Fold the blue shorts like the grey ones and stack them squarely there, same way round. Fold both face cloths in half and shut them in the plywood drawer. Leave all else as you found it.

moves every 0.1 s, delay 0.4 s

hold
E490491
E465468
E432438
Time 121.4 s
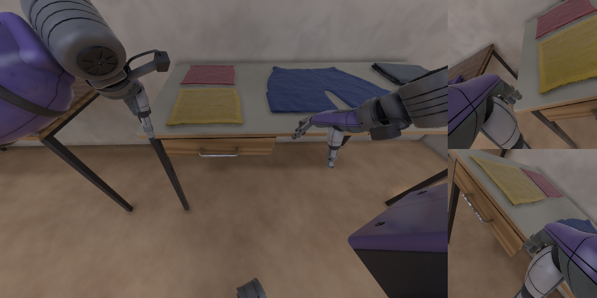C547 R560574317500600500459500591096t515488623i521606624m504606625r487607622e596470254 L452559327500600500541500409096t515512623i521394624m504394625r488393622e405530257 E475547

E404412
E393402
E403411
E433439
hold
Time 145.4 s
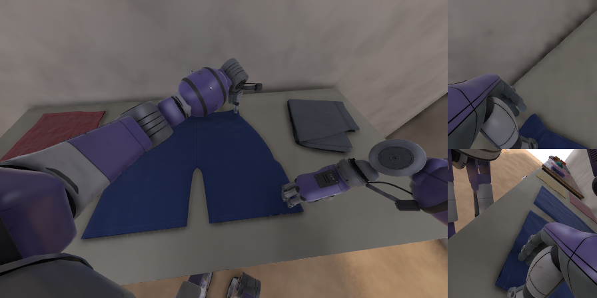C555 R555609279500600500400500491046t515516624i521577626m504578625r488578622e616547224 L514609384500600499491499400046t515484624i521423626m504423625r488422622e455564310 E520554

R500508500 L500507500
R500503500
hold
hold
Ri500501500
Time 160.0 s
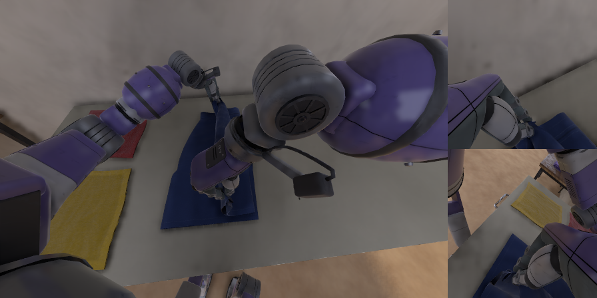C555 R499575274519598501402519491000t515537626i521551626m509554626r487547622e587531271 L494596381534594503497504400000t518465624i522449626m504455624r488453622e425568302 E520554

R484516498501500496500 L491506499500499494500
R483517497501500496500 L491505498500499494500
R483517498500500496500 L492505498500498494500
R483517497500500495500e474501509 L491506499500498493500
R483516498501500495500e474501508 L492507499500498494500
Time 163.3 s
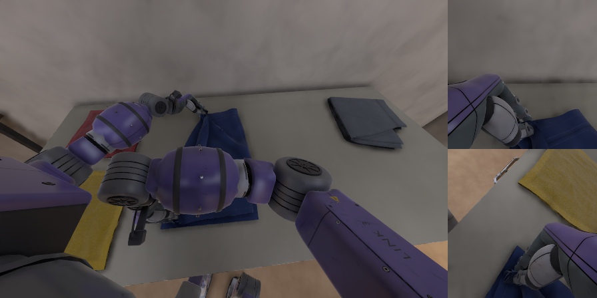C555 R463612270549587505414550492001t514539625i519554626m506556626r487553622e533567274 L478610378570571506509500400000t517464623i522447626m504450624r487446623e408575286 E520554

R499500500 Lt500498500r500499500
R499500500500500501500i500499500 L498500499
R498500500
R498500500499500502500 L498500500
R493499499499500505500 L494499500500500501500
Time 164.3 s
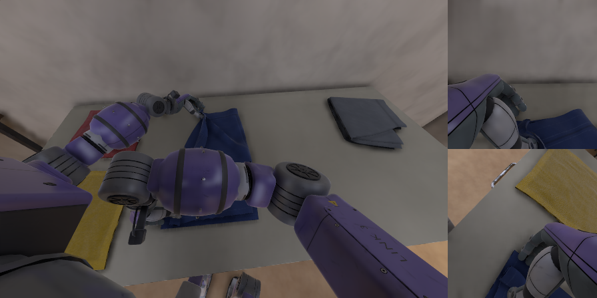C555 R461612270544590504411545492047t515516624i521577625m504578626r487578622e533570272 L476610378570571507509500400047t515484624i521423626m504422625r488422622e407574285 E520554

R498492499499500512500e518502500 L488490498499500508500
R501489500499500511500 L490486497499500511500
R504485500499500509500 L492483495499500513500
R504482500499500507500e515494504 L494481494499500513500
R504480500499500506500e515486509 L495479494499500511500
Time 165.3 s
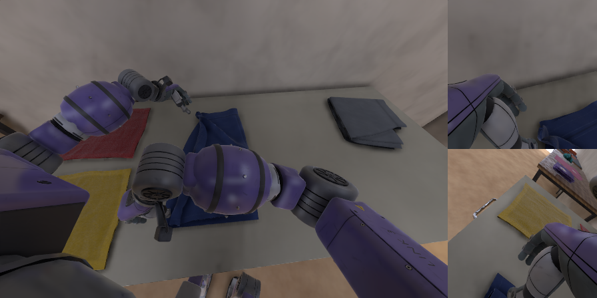C555 R456602269509600501401509491047t515516624i521577625m504578626r487578622e546571272 L463600375547588505510501400047t515484624i521423626m504422625r488422622e399563286 E520554

R504491501e509487505 L499491498499500504500
hold
R500499500 L500500500
hold
hold
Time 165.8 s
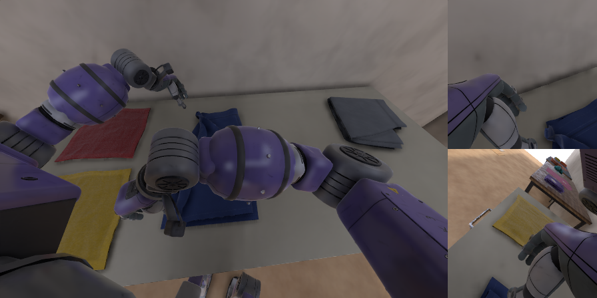C555 R458593269501600500400501491047t515516624i521577625m504578626r487578622e554561277 L462591372535593504509500400047t515484624i521423626m504422625r488422622e398559289 E520554

hold
R513496505500502500500
R526491509500505500500
R533489511500506500500
R533490511500505500500
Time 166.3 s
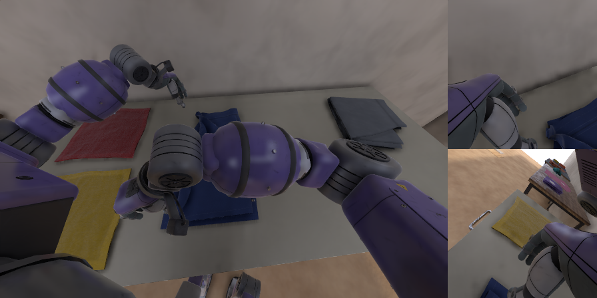C555 R458592269500600500400500491047t515516624i521577625m504578626r487578622e555559277 L461590372534594503509500400047t515484624i521423626m504422625r488422622e399558289 E520554

R533490513500505500500
R535490514500506500500
R536491514500506500500
R538492515500506499500
R538493516500506499500
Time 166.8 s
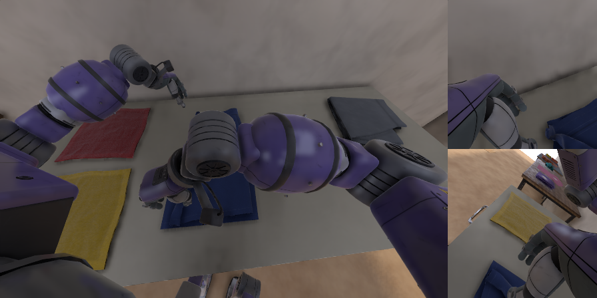C555 R472588274500600500400500499047t515516624i521577625m504578626r487578622e567557275 L461590372534594503509500400047t515484624i521423626m504422625r488422622e399558289 E520554

R539494517500505500500
R541496519500506500500
R542498519500506499500
R543499519500507499500
R543499519500507500500
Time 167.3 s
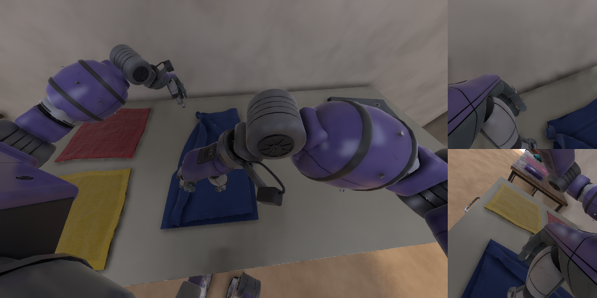C555 R491583282500600500400500510047t515516624i521577625m504578626r487578622e584554268 L461590372534594503509500400047t515484624i521423626m504422625r488422622e399558289 E520554

R543500520500508500500
R542500521500508500500e520492478
R543501521500507499500e518491479
R542501521500507499500
R541501521500507500500
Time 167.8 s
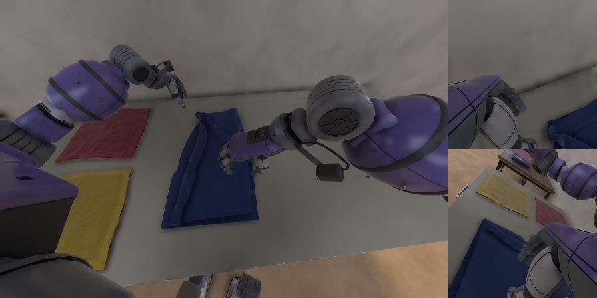C555 R513582291499600500402499521047t515516624i521577625m504578626r487578622e599552255 L461590372534594503509500400047t515484624i521423626m504422625r488422622e399558289 E520554

R539501520500507500500
R537501520500506500500
R537502520500506499500
R535502519500506499500
R535502519500506500500
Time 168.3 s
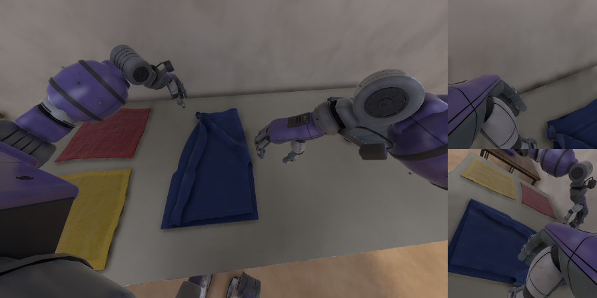C555 R535583302499600500406499534047t515516624i521577625m504578626r487578622e608549244 L461590372534594503509500400047t515484624i521423626m504422625r488422622e399558289 E520554

R533503518500505500500
R532503518500505500500
R531503518500505499500
R528503516500505499500e501495502
R518502511
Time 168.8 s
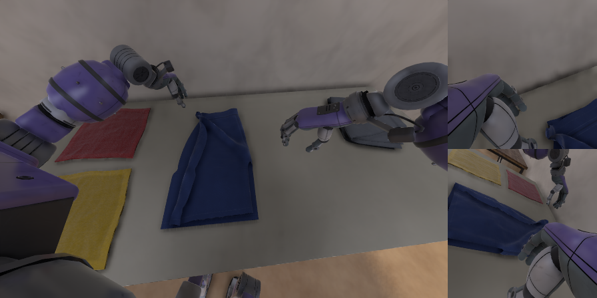C555 R554584312499600500410499544047t515516624i521577625m504578626r487578622e610548240 L461590372534594503509500400047t515484624i521423626m504422625r488422622e399558289 E520554

R508500504
hold
R500500500
L501500499t500503500i500497500m500497500r500497500
L507501493500501502500t500508500i500491500m500492500r500491500
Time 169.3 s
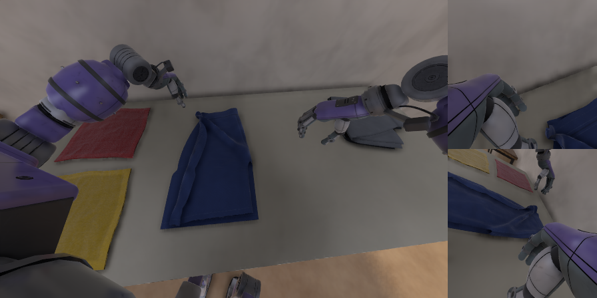C555 R567585319500600500413500550047t515516624i521577625m504578626r487578622e611546240 L461590372534594503509500400047t515484624i521423626m504422625r488422622e399558289 E520554

L513503487500503503500t500513500i500486500m500487500r500486500
L517505484500504504500t500517500i500484500m500484500r500484500
L518505483500504505500t500518500i500487500m500483500r500486499
L519505482500504505500t500515499i500487499m500485500r500488500e504502503
L519505482500504505500i500491498r500492500
L520506481500504506500t500504499r500494500
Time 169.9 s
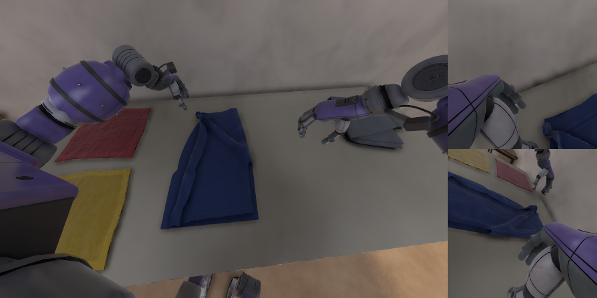C555 R567585319500600500413500550047t515516624i521577625m504578626r487578622e611546240 L464590370532595503508500400062t515491624i521414626m504415625r488413622e399559289 E520554

L521507480500504506500
L521507479500505506500
L522508479500505507500r500499500
L522508479500506508500
L522509479500507509500
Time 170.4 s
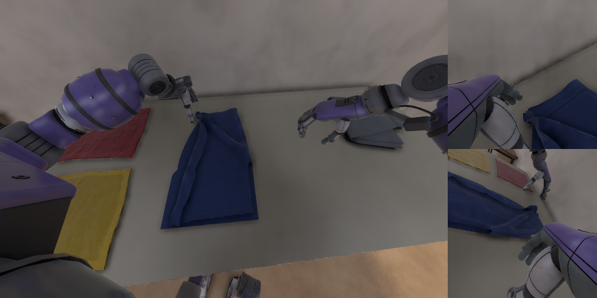C555 R567585319500600500413500550047t515516624i521577625m504578626r487578622e611546240 L473593360523597501500501400096t515512623i521395624m504394626r487395622e402561291 E520554

L520511481500507510500
L518514482500507510500
L514517485500505507500
L510521487500503503500
L507523489
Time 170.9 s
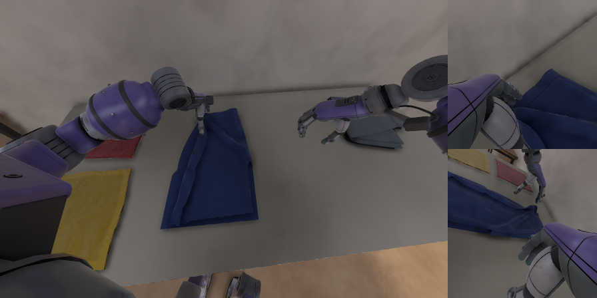C555 R567585319500600500413500550047t515516624i521577625m504578626r487578622e611546240 L484597349510599500490501400096t515512623i521395624m504394626r487393622e409566293 E520554

L506523491
L504523494e501506495
L502521496
L496514498
L492505499
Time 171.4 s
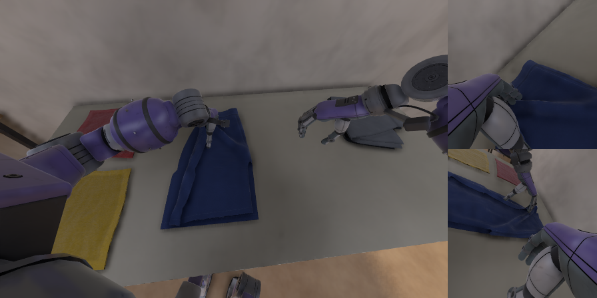C555 R567585319500600500413500550047t515516624i521577625m504578626r487578622e611546240 L490607342500600500483500401096t515512623i521395624m504394626r487393622e414572293 E520554

L489500501
L488500500
L487500500
L488500501
L488500501
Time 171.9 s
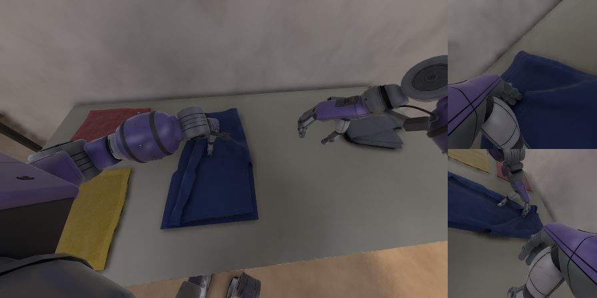C555 R567585319500600500413500550047t515516624i521577625m504578626r487578622e611546240 L490615340500600500483500401096t515512623i521394624m504394626r487393622e413573291 E520554

L487500500
L487499500
L487500500
L487500500
L487500500
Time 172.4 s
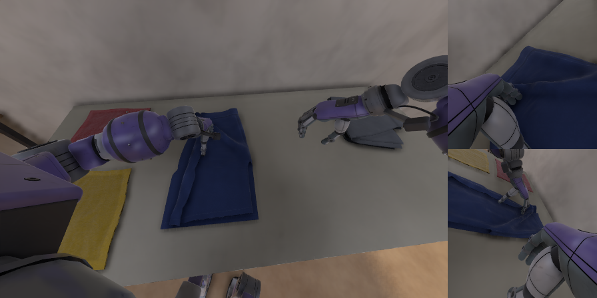C555 R567585319500600500413500550047t515516624i521577625m504578626r487578622e611546240 L483615340500600500483500401096t515512623i521394624m504394626r487393622e408571289 E520554

L492500500
hold
L500500500
hold
hold
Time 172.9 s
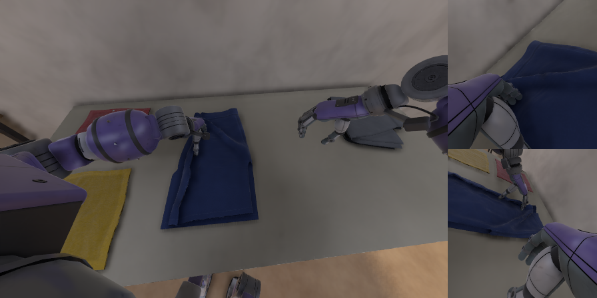C555 R567585319500600500413500550047t515516624i521577625m504578626r487578622e611546240 L477615340500600500483500401096t515512623i521394624m504394626r487393622e402567286 E520554

L495500500
L489500500
L486500501
L486500501
L485500500
L485500500
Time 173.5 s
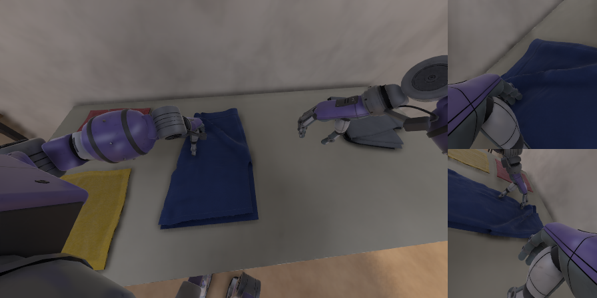C555 R567585319500600500413500550047t515516624i521577625m504578626r487578622e611546240 L474615340500600500483500401096t515512623i521394624m504394626r487393622e401566286 E520554

L484500500
L484500501
L484500501
L484500501
L485500500
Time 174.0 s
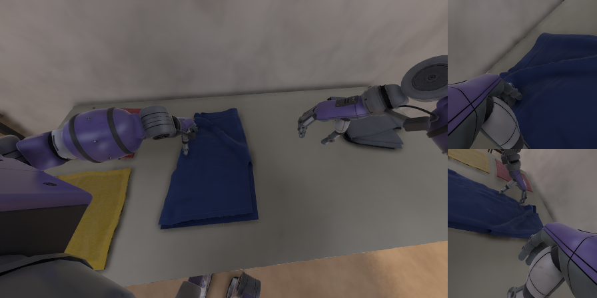C555 R567585319500600500413500550047t515516624i521577625m504578626r487578622e611546240 L467615340500600500483500401096t515512623i521394624m504394626r487393622e395560283 E520554

L485499500
L485500500
L485500501
L484500501
L485499501
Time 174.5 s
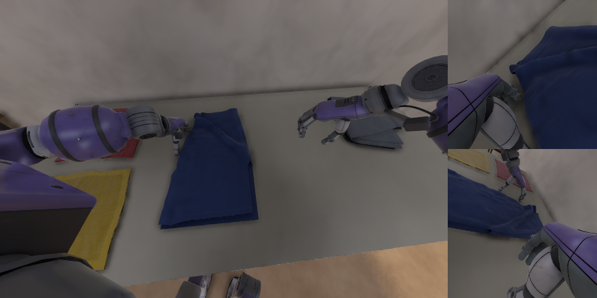C555 R567585319500600500413500550047t515516624i521577625m504578626r487578622e611546240 L459615341500600500483500401096t515512623i521394624m504394626r487393622e389553280 E520554

L486497502
L487495502
L488493502
L490492501
L491491501
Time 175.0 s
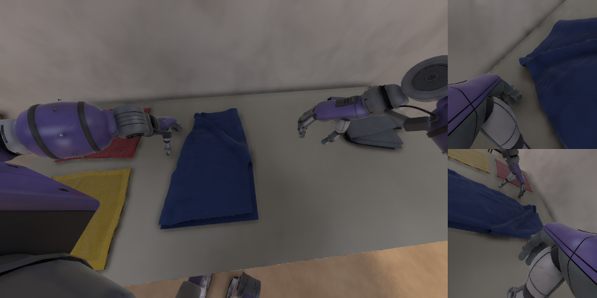C555 R567585319500600500413500550047t515516624i521577625m504578626r487578622e611546240 L451614341500600500483500401096t515512623i521394624m504394626r487393622e385546278 E520554

L492490501
L493489501
L494489500
L495489500
L495489501
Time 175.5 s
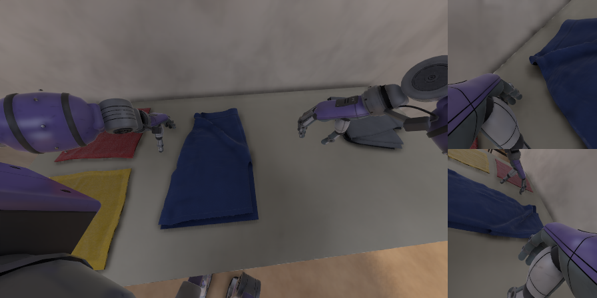C555 R567585319500600500413500550047t515516624i521577625m504578626r487578622e611546240 L445610342500600500483500401096t515512623i521394624m504394626r487393622e383538276 E520554

L496488501
L497488501
L499489501
L499489501
L500493500
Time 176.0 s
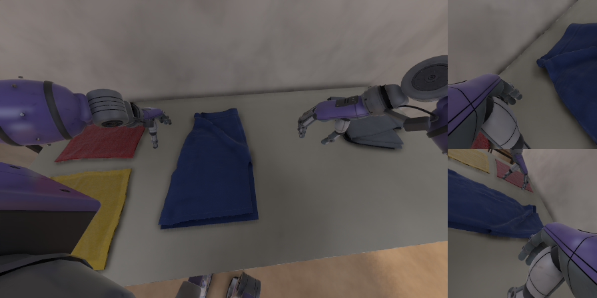C555 R567585319500600500413500550047t515516624i521577625m504578626r487578622e611546240 L442605342500600500483500401096t515512623i521394624m504394626r487393622e382531275 E520554

L500497500
hold
hold
L508500499
L516501498
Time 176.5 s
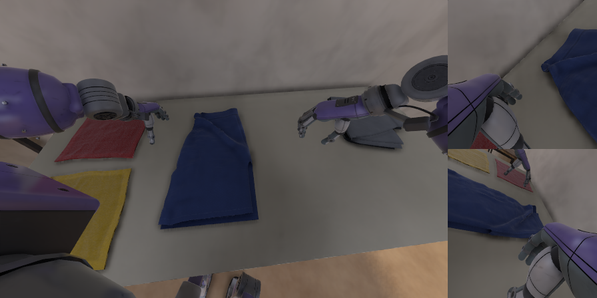C555 R567585319500600500413500550047t515516624i521577625m504578626r487578622e611546240 L442600343500600500483500401096t515512623i521394624m504394626r487393622e381526274 E520554

L522501498
L523501498
L524501498
L525501497e511528511
L526502497
L526503497
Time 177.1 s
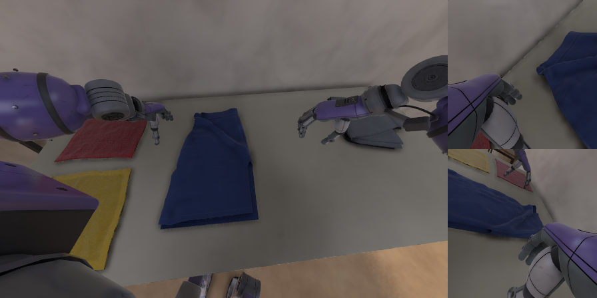C555 R567585319500600500413500550047t515516624i521577625m504578626r487578622e611546240 L447600342500600500483500401096t515512623i521394624m504394626r487393622e382533276 E520554

L527504497
L527505497
L526506497
L526508497
L522512498
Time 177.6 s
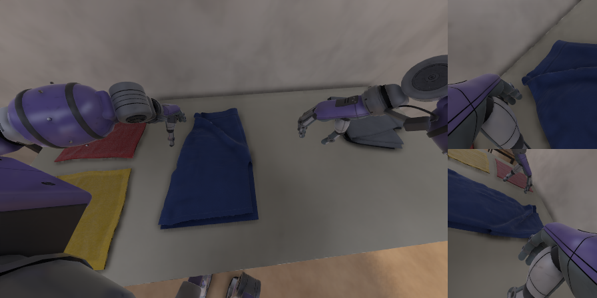C555 R567585319500600500413500550047t515516624i521577625m504578626r487578622e611546240 L460601341500600500483500401096t515512623i521394624m504394626r487393622e388548281 E520554

L519516498
L514519499
L510521499
L507521499
L504519500
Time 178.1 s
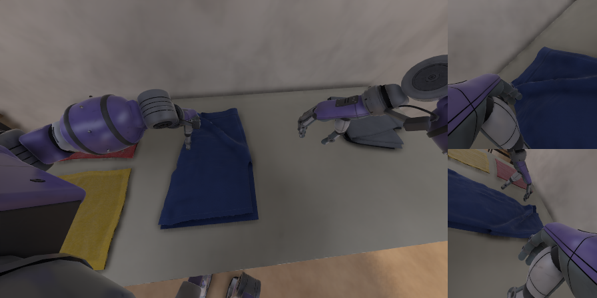C555 R567585319500600500413500550047t515516624i521577625m504578626r487578622e611546240 L473604339500600500483500401096t515512623i521394624m504394626r487393622e398562286 E520554

L502512500
L500505500
hold
hold
L500500497
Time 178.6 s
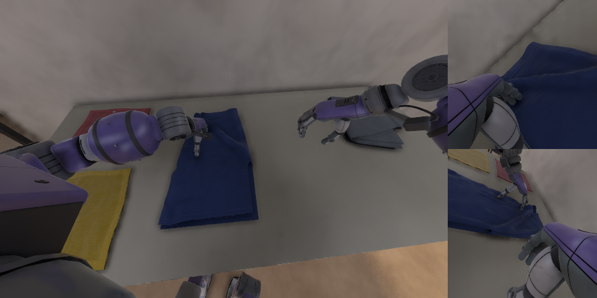C555 R567585319500600500413500550047t515516624i521577625m504578626r487578622e611546240 L478615339500600500483500401096t515512623i521394624m504394626r487393622e403569286 E520554

L500500495m500499499
L499500493
L499500493
L499500493
L499500492m500501501
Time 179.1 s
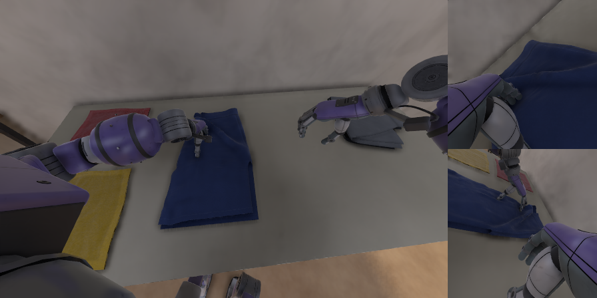C555 R567585319500600500413500550047t515516624i521577625m504578626r487578622e611546240 L478616338500600500483500401096t515512623i521394624m504394625r487393622e403569286 E520554

L499500492e497496499
L499500492
L499500493
L499501492
L500501493m500501500
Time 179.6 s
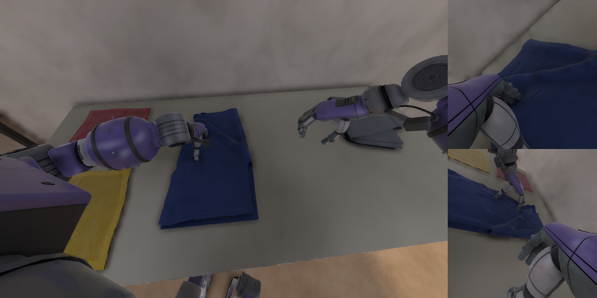C555 R567585319500600500413500550047t515516624i521577625m504578626r487578622e611546240 L478616335500600500483500401096t515512623i521394624m504393625r487393622e402569284 E520554

L500501493
Lm500502500
hold
L500500500
hold
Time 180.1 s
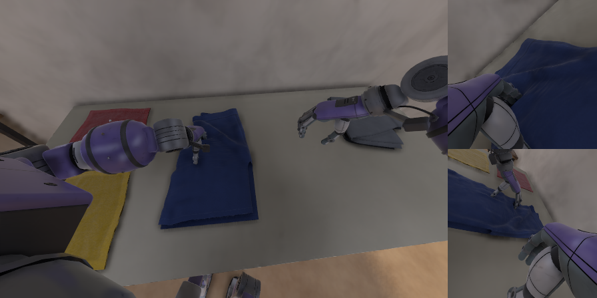C555 R567585319500600500413500550047t515516624i521577625m504578626r487578622e611546240 L478616331500600500483500401096t515512623i521394624m504393625r487393622e400568283 E520554

L500499500m501501500
L500492501
L500485503
L500481506
L500482509m499499500
L500485515499500500500
L500490520498500500500
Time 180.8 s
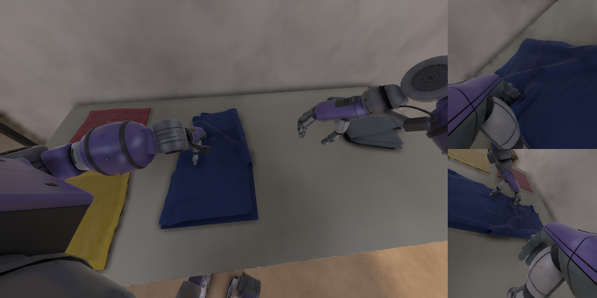C555 R567585319500600500413500550047t515516624i521577625m504578626r487578622e611546240 L478615330500600500483500401096t515512623i521394624m504394625r487393622e400568283 E520554

L500493523498500500500
L500496524498500500500
L500497525
L500497526499500500500
L499498526498500500500
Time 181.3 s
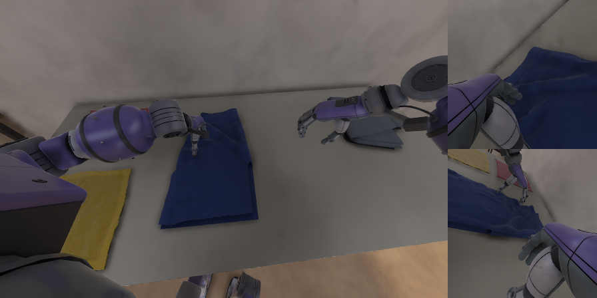C555 R567585319500600500413500550047t515516624i521577625m504578626r487578622e611546240 L478607336500600499483499401096t515512623i521394624m504394625r487393622e402566287 E520554

L499499525
L499502524499500499500e508498509
L500506520499500500500
L499512514499500500500
L500517509
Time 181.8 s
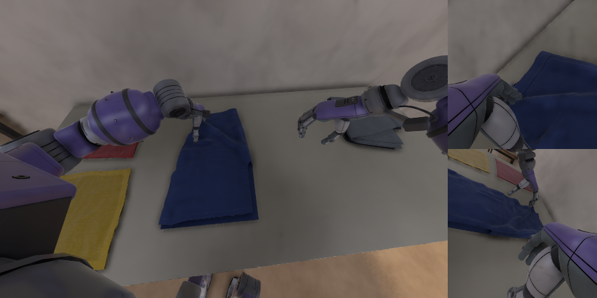C555 R567585319500600500413500550047t515516624i521577625m504578626r487578622e611546240 L478605349500600495483495402096t515512623i521394624m504394625r487393622e407566292 E520554

L500520505
L500519502
L500512500
L500505500
hold
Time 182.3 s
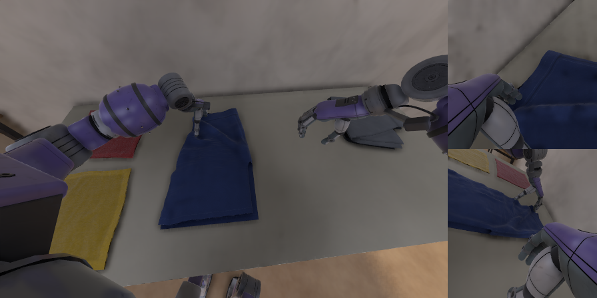C555 R567585319500600500413500550047t515516624i521577625m504578626r487578622e611546240 L478610358501600493483493402096t515512623i521394624m504394625r487393622e411567294 E520554

hold
L500500502
L501500505
L501500508
L501500508
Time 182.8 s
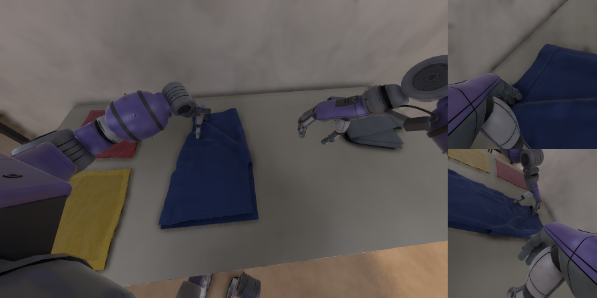C555 R567585319500600500413500550047t515516624i521577625m504578626r487578622e611546240 L477615359501600493483494402096t515512623i521394624m504393625r487393622e411568294 E520554

L501500509
L501501509
L501501509
L501500508m501500501
L501500508m501499501
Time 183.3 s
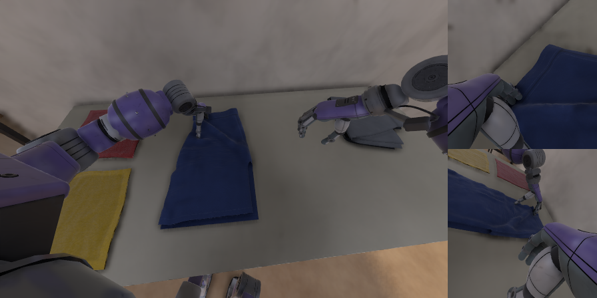C555 R567585319500600500413500550047t515516624i521577625m504578626r487578622e611546240 L478614361501600493483493402096t515512623i521394624m504394625r487393622e412568295 E520554

L501500508
L501501508m500499500
L501500507
L501500504
Lm499498499
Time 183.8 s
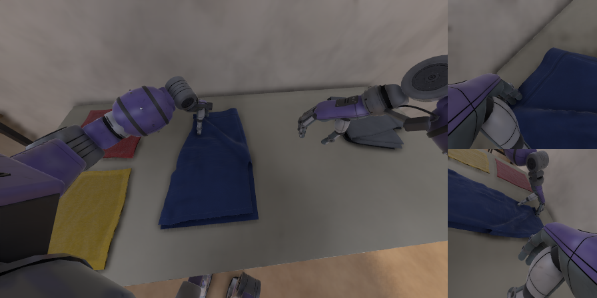C555 R567585319500600500413500550047t515516624i521577625m504578626r487578622e611546240 L478614365501600493483493402096t515512623i521395624m504394626r487393622e415569296 E520554

hold
hold
L500494501501501500500t500495502i500511502m500506500r500506500
L500487502502502500500t500489501i500516501m500512500r500511500
L501482503502502500500t500488501i500515501m500512500r500512500
L501482505502502500500t500488500i500511500m500512500r500511500
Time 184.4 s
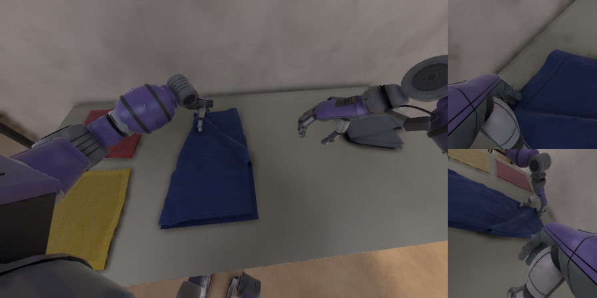C555 R567585319500600500413500550047t515516624i521577625m504578626r487578622e611546240 L479614368501600493483493402096t515512623i521395624m504393625r487393622e417569298 E520554

L502483509502504500500i500512500m500512500r500512500
L502485513502505500500i500505500m500512500r500512500
L502487515502505500500t500498498i500505500m500511500r500511500
L502489517502504500500t500492500m500505500r500505500
L501492517502503500500t500498500i500501500m500500499r500503500
